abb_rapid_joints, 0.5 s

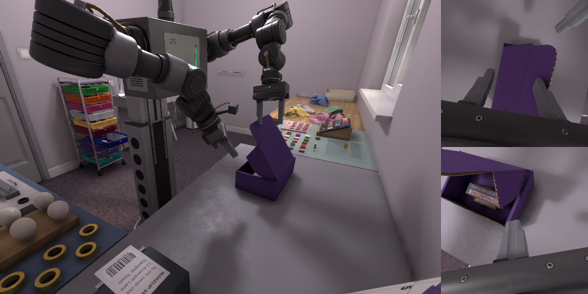R joints 90 49 -112 133 -40 -35 -55, 465 -180 918, 44 40 -81, 55 -83 -11, 0. L joints 110 3 -114 97 -45 5 -87, 536 -60 1007, 18 -35 -92, -98 3 -21, 60. Torso joints 746. Base. Camera 733 -733 1197, -46 80 -39, 86 50 2
T_ROB_R: MoveAbsJ [90.2,48.8,-112.4,132.9,-39.5,-34.7,-54.6], vmax, fine, tool0;
T_ROB_R: g_MoveTo 0.0;
T_ROB_L: MoveAbsJ [110.4,3.4,-113.9,97.0,-45.4,4.9,-87.1], vmax, fine, tool0;
T_ROB_L: g_MoveTo 60.2;
Set_torso [746.4];
Set_base [0.0,0.0,0.0];

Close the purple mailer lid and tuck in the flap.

T_ROB_R: MoveAbsJ [73.9,55.9,-109.8,108.4,-11.3,14.2,-115.8], vmax, fine, tool0;
T_ROB_L: MoveAbsJ [110.1,2.5,-113.9,95.1,-45.6,6.0,-87.5], vmax, fine, tool0;
Set_torso [747.8];
